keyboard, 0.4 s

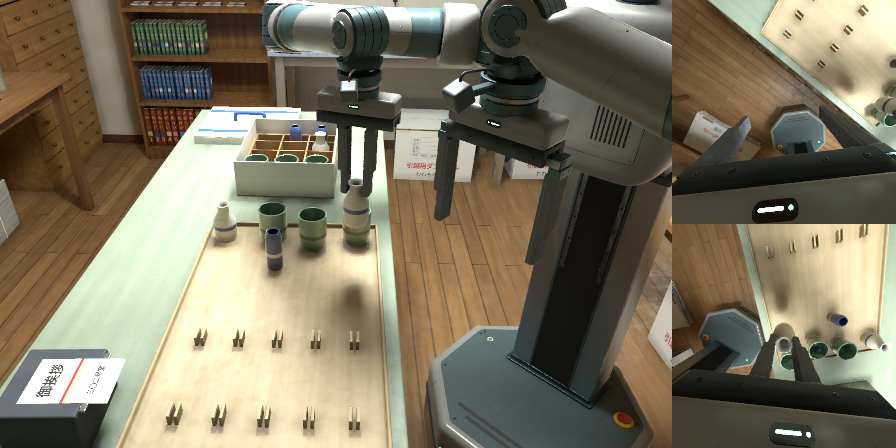R 37 442 834, 0 100 -1, -93 0 36, 28. L 195 375 589, 0 100 0, -68 0 73, 128. Base. Camera 632, 0 53 85, 100 0 0

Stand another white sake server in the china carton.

R> a27 w89 x9 L> w1
